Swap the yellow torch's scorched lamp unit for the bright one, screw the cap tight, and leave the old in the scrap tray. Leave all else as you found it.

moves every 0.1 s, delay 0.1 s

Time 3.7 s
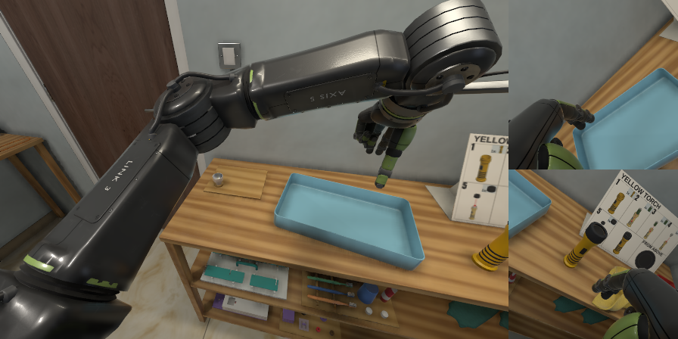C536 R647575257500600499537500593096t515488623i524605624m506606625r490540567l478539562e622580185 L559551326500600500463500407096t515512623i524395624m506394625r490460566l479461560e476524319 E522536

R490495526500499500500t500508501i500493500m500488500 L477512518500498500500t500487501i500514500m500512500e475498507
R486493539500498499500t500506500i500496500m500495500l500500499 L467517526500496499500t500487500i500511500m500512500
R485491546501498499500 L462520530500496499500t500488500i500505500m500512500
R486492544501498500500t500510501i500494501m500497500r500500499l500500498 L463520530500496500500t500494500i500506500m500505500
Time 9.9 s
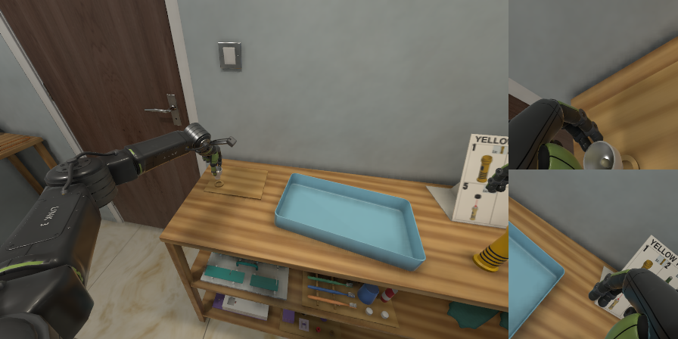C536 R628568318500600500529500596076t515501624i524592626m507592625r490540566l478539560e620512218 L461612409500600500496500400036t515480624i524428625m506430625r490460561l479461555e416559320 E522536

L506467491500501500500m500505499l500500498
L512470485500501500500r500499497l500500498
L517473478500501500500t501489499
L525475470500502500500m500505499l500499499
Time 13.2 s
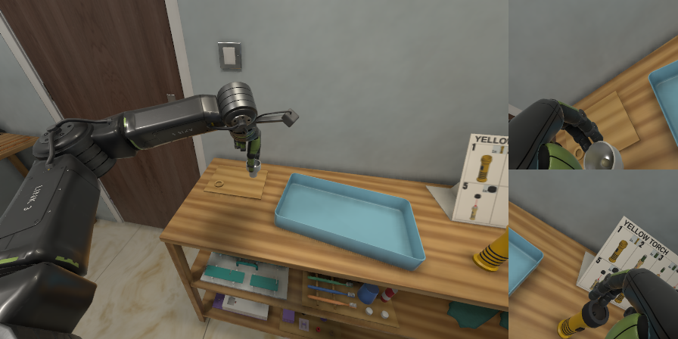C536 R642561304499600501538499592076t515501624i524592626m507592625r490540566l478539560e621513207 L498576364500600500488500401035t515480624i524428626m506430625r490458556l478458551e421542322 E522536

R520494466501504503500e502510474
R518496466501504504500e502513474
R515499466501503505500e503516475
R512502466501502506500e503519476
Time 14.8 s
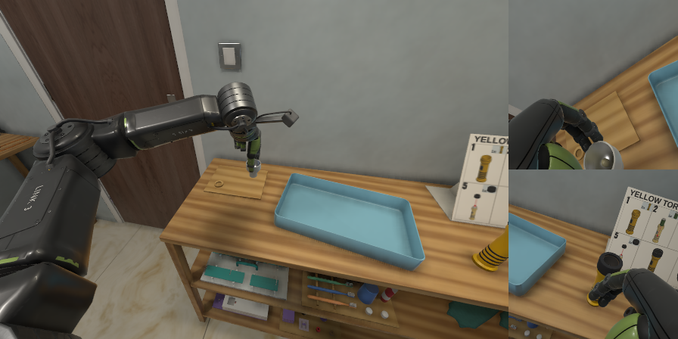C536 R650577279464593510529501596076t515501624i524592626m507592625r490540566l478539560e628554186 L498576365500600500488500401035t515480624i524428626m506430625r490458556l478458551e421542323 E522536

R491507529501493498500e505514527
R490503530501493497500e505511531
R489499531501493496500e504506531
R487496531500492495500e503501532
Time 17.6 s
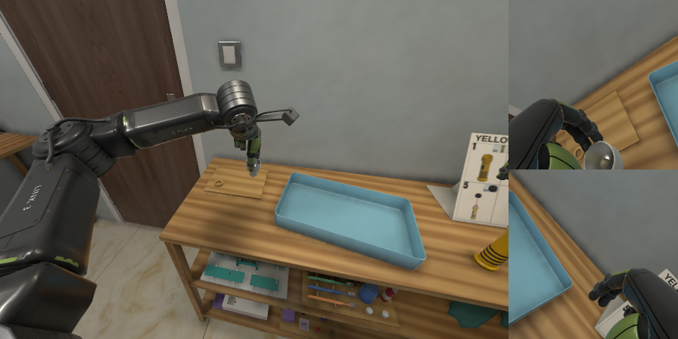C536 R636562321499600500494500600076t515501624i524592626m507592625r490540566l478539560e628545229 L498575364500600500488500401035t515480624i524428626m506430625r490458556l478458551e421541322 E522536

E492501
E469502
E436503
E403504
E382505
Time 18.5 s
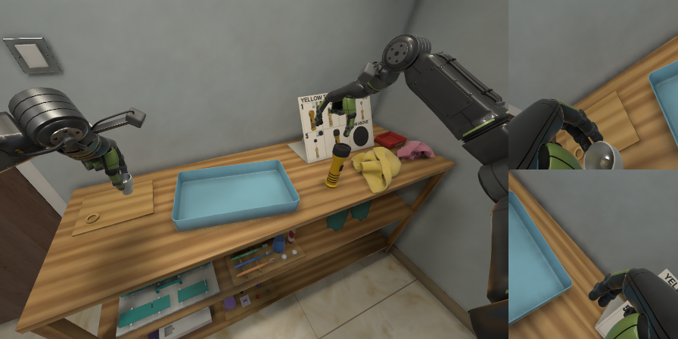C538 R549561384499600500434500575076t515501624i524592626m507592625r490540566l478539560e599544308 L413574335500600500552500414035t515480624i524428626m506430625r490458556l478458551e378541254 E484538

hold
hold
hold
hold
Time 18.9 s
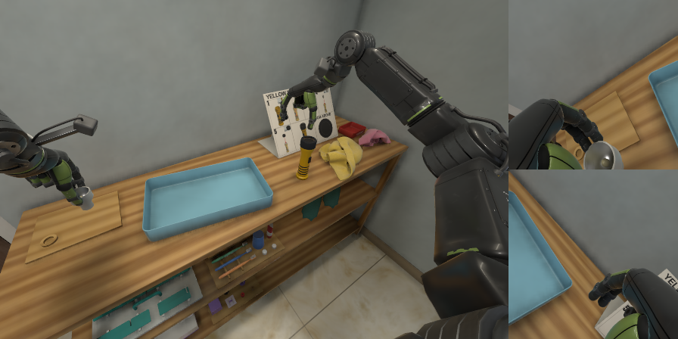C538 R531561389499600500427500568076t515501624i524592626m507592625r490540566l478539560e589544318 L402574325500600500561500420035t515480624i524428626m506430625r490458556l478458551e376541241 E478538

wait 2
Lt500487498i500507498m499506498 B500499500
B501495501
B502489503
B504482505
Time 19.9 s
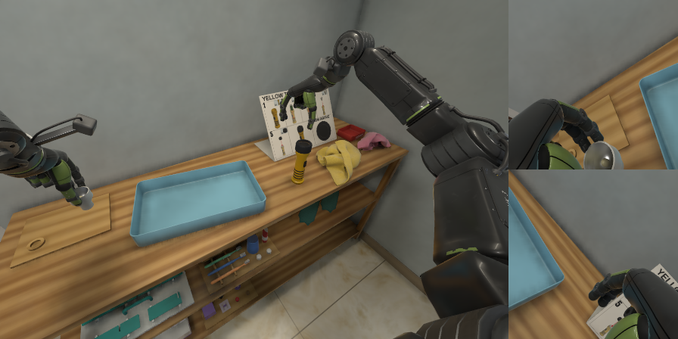C538 R531561389500600500427500568076t515501624i524592626m507592625r490540566l478539560e588544317 L402574325500600500560500420035t514480624i525429625m505431625r490458556l478458551e374541240 E478538

R501499499 B509453512
L501499500 B510449513
B511445513
Lt502487498i499506499 B512442514
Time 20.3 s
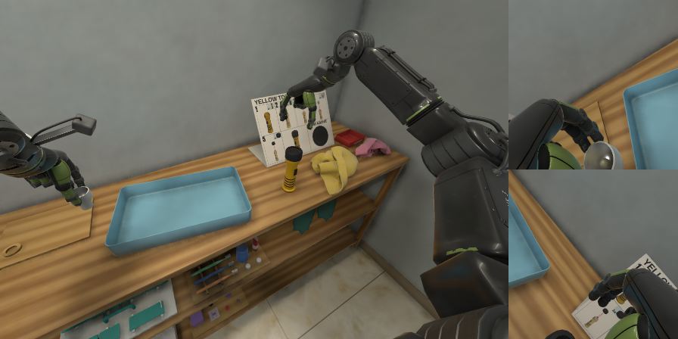C538 R531561389500600500427500568076t515501624i524592626m507592625r490540566l478539560e588544316 L402574325500600500561500420035t514480624i525429625m505431625r490458556l478458551e373541240 E478538

B512438515
B513436516
B513434517
B513433517
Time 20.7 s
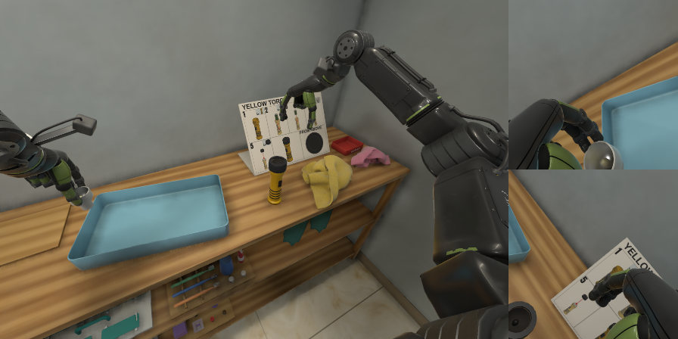C538 R531561389500600500427500568076t515501624i524592626m507592625r490540566l478539560e587544316 L402574325500600500560500420035t515480624i525429625m505431625r490458556l478458551e373541240 E478538

B513433517
B513434516
B513434516
B513435516
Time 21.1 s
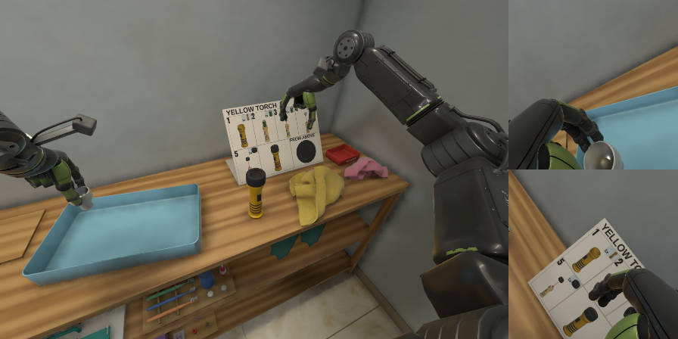C538 R531561389500600500427500568076t515501624i524592626m507592625r490540566l478539560e586544315 L402574325500600500561500420035t515480624i524429625m505431625r490458556l478458551e372541240 E478538

B513438516
B512440515
B511443514
B511447513
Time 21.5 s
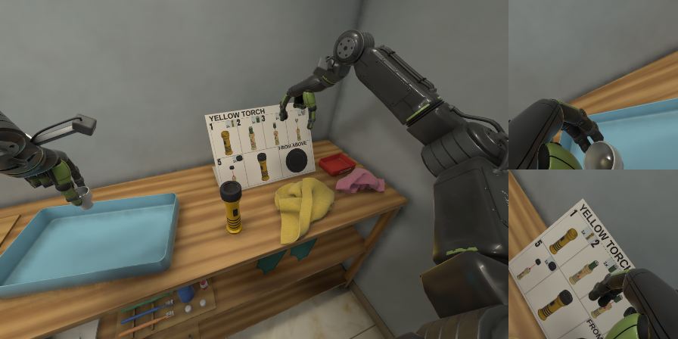C538 R531561389500600500427500568076t515501624i524592626m507592625r490540566l478539560e589544318 L402574325500600500561500420035t515480624i524429625m505431625r490458556l478458551e375541241 E478538

B510452512
B509456511
B507461510
B506467508
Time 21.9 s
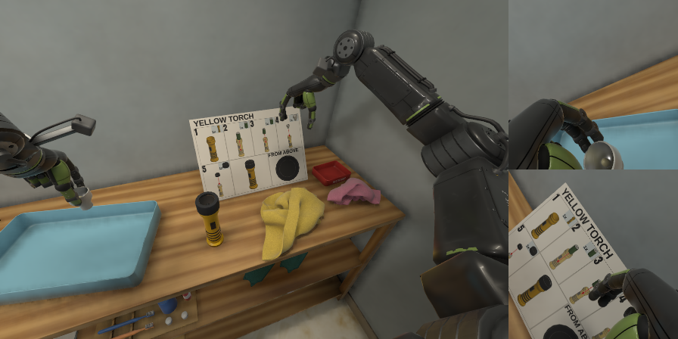C538 R531561389500600500427500568076t515501624i524592626m507592625r490540566l478539560e587544316 L402574325500600500561500420035t515480624i524429625m505431625r490458556l478458551e373541240 E478538

B505473506
B504479505
B503486504
B501492502
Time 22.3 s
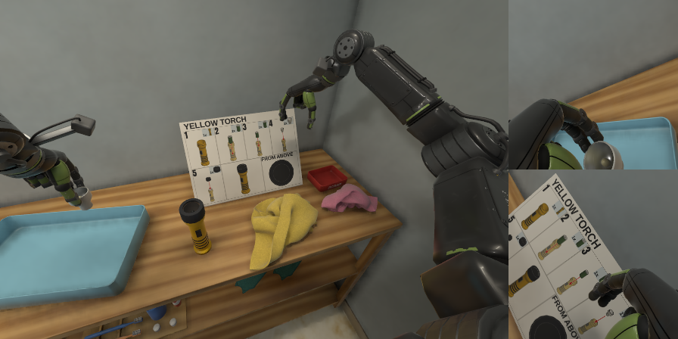C538 R531561389500600500427500568076t515501624i524592626m507592625r490540566l478539560e588544317 L402574324500600500561500420035t515480624i524429625m505431625r490458556l478458551e374541240 E478538

hold
hold
hold
hold
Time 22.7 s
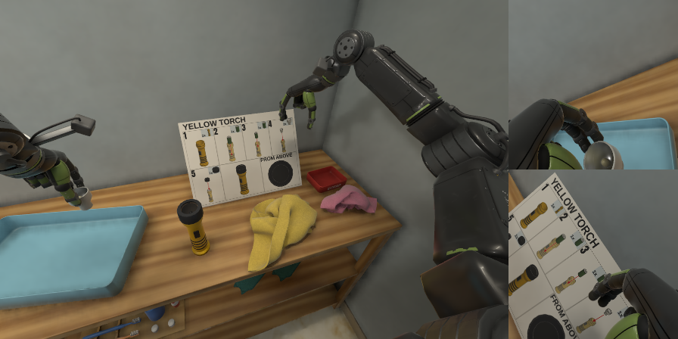C538 R531561389500600500427500568076t515501624i524592626m507592625r490540566l478539560e589544318 L402574325500600500561500420035t515480624i524429625m505431625r490458556l478458551e375541241 E478538

hold
R500499499 L513500506
L527501513
L539502520
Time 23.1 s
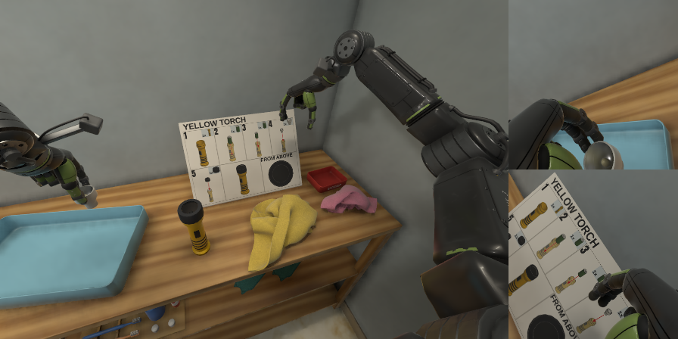C538 R531561389500600500427500568076t515501624i524592626m507592625r490540566l478539560e589544318 L406574327500600500560500420035t515480624i524429625m505431625r490458556l478458551e377540243 E478538

L545503524
L547503525
L547503525
L547503525
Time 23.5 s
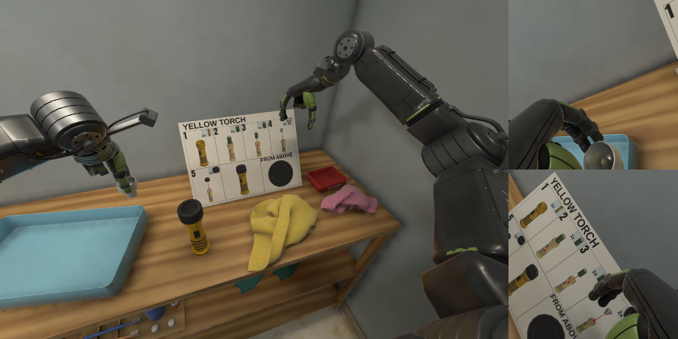C538 R531561389500600500427500568076t515501624i524592626m507592625r490540566l478539560e589544318 L425576337500600500561500420035t515480624i524429625m505431625r490458556l478458551e387539258 E478538

L547503525
L547503524
L546503524
L546503525
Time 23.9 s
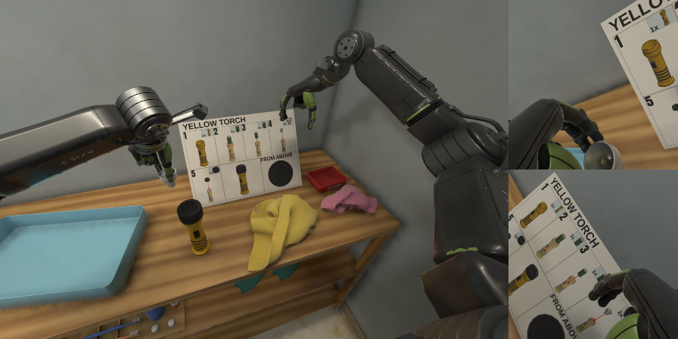C538 R531561389500600500427500568076t515501624i524592626m507592625r490540566l478539560e589544318 L445578349500600499561500420035t515480624i524429625m505431625r490458556l478458551e403538273 E478538

L546503525
L545505523
L543509520
L536516514
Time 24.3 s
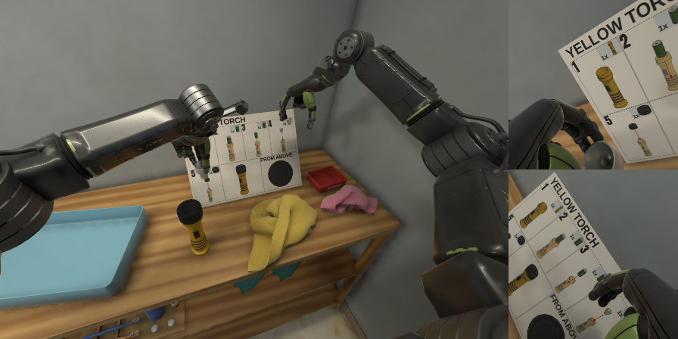C538 R531561389500600500427500568076t515501624i524592626m507592625r490540566l478539560e589544318 L465580360500600499561500420035t515480624i525429625m505431625r490458556l478458551e424538283 E478538

L527523508
L518529503i498508499m501505499
L512533498
L507536494
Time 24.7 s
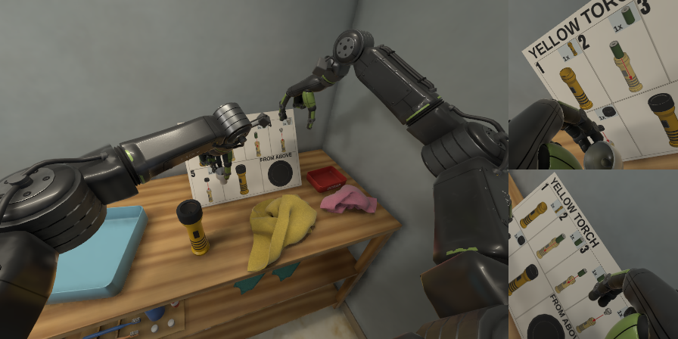C538 R531561388500600500427500568076t515501624i524592626m507592625r490540566l478539560e589544318 L476591363500600500561500420035t515480624i524429626m506430625r490458556l478458551e437543286 E478538

L504536492
L503536491
L502535491e501523501
L501529493e501521500
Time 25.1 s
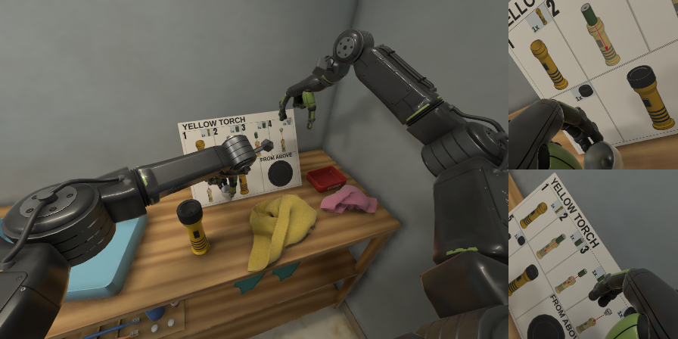C538 R531561388500600500427500568076t515501624i524592626m507592625r490540566l478539560e589544318 L478607360500600500560500420035t515480624i524429626m506430625r490458556l478458551e437551287 E478538

L500522495e501519499
L500517497e503519499
L500517497e504518499
L500515498
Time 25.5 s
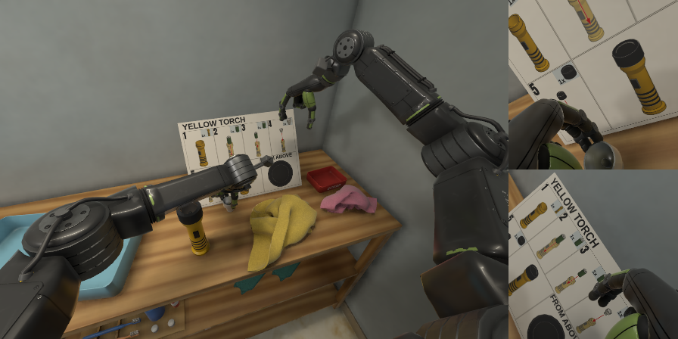C538 R531561388500600500427500568076t515501624i524592626m507592625r490540566l478539560e589544318 L479617359500600500560500420035t515480624i524429626m506430625r490458556l478458551e436560287 E478538

L499513499
L499508499
L500503499t501490499i499506499m500504499
L500501498t500497500i500502500m500501500
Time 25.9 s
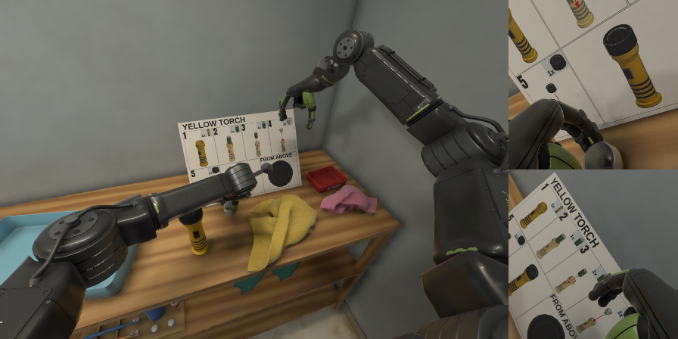C538 R531561388500600500427500568076t515501624i524592626m507592625r490540566l478539560e589544318 L479623359500600500561500420035t515480624i524429626m506430625r490458556l478458551e437564286 E478538

Lt500501500i500499500m500499500
Lt500503500i500497500m500497500
Lt500505500i500495500m500495500
L499499499t500512499i499487499m500486499r500500503l500500503
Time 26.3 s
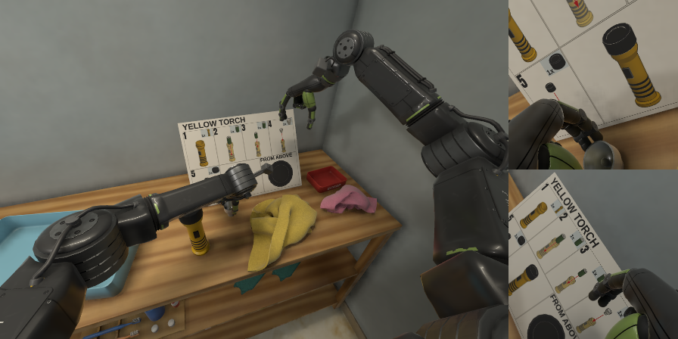C538 R531561389500600500427500568076t515501624i524592626m507592625r490540566l478539560e589544318 L479623359500600500561500420040t515482625i524426626m506428625r490458556l478458551e437564286 E478538

Lt500508500i500490500m500489500r500501504l500501503
Lt500504500i500494500r500502507l501502506
Lr500501504l500501504
Li500501500r500500504l500500503
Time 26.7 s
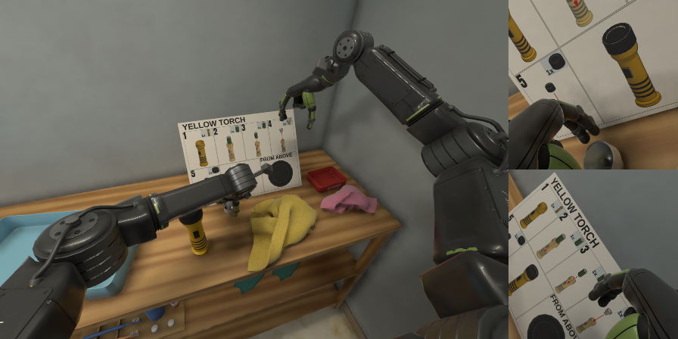C538 R531561388500600500427500568076t515501624i524592626m507592625r490540566l478539560e589544318 L479623359500600500560500420059t515491624i524416626m506417625r490459561l479460556e437564286 E478538

Lr500500502l500500502
Lr500500502
Lr500500502
Lr500500502l500500501
hold
Lr500501501l500501501
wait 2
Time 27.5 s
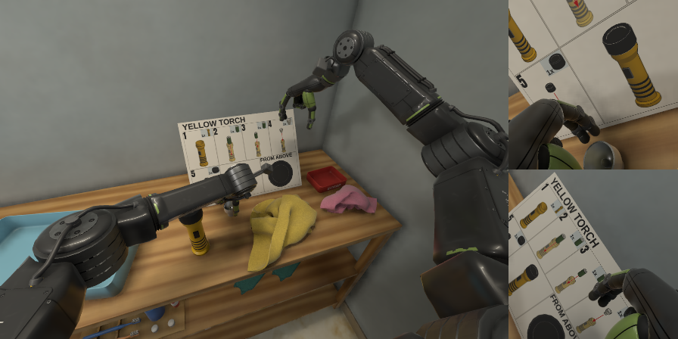C538 R531561388500600500427500568076t515501624i524592626m507592625r490540566l478539560e589544318 L479623359500600500560500420058t515490625i524416626m506417625r490460566l478461559e437564286 E478538

L499499498l501500500
hold
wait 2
L499486498501502499500
L499473498502503497500
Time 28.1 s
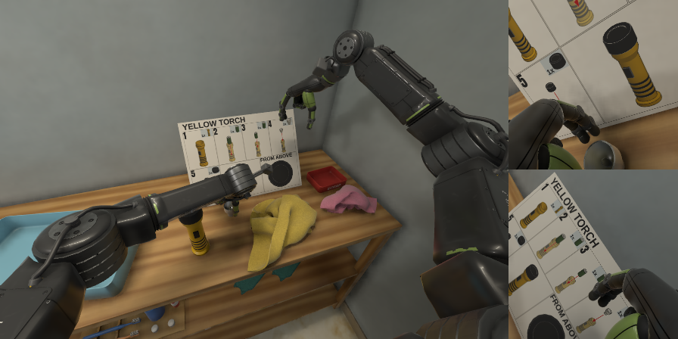C538 R531561388500600500427500568076t515501624i524592626m507592625r490540566l478539560e589544318 L479623359500600500560500420058t515490625i524416626m506417625r490460566l479461559e437564286 E478538

L497465499502504496500
L494464499502504496500
L490458500503505496500
L485453501503506495500
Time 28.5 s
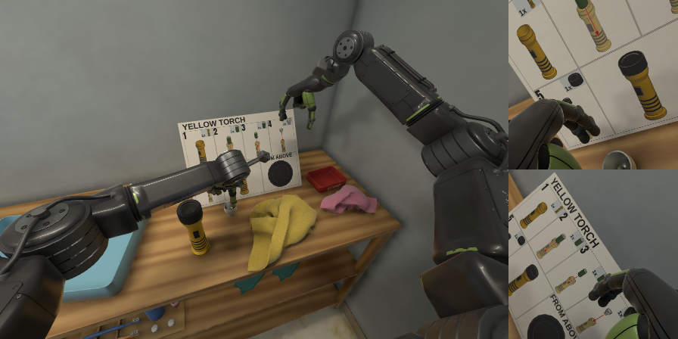C538 R531561388500600500427500568076t515501624i524592626m507592625r490540566l478539560e589544318 L478610359505600503556500417058t515490625i524416626m506417625r490460566l479461559e430557286 E478538

L482449502503507494500
R498499497 L480448501504507494500e474483491
R493500493500504500500 L477452496504507495500
R486501487500508500500 L474460491503507494500t500506500i500494500m500494500
